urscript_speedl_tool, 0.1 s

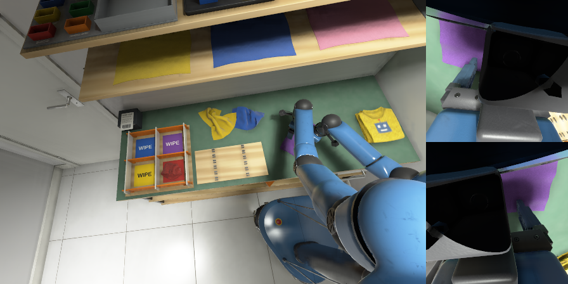R 411 1029 418, -8 99 7, 64 0 77, 84. L 344 1028 472, 8 99 -6, -63 0 -77, 84. Base. Camera 1044, -10 92 38, 99 11 0

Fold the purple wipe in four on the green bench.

speedl(in_tool([-0.001, 0.041, 0.005, 0.00, 0.00, 0.00]), a=5) # right
rq_move(27) # right
speedl(in_tool([-0.001, -0.011, 0.005, 0.00, 0.00, 0.00]), a=5) # left
rq_move(26) # left
set_base([0.000, 0.000, 0.00])
